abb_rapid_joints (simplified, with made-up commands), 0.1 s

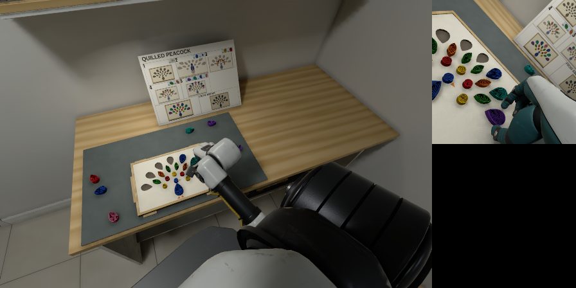R joints -11 9 119 3 -70 11, 382 -275 42, 0 0 -100, 99 -10 0, 18, tips 15 25 124, 15 71 125, 7 44 69, -10 41 61, -21 40 55. Torso joints 386. Base. Head -40 52. Camera 55 -52 700, 45 -40 -80, -65 -76 1
MoveAbsJ [-11.1,9.4,119.2,2.6,-70.3,10.6], v10, fine, tool0;
g_MoveTo 17.6;
Set_thumb [15.2,24.6,124.3];
Set_index [14.9,70.8,125.2];
Set_middle [6.6,43.6,68.8];
Set_ring [-10.0,41.4,60.9];
Set_little [-21.0,39.7,55.4];
Set_torso [385.9];
Set_base [0.0,0.0,0.0];
Set_head [-40.4,52.1];

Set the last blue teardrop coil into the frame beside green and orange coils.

MoveAbsJ [-10.1,10.3,122.8,3.3,-74.9,11.2], v150, fine, tool0;
g_MoveTo 18.6;
Set_thumb [15.7,23.3,124.2];
Set_index [14.8,70.4,125.2];
Set_middle [6.6,43.1,71.3];
Set_ring [-10.0,40.8,63.5];
Set_little [-21.0,39.7,57.4];
Set_base [-0.1,-0.2,0.0];
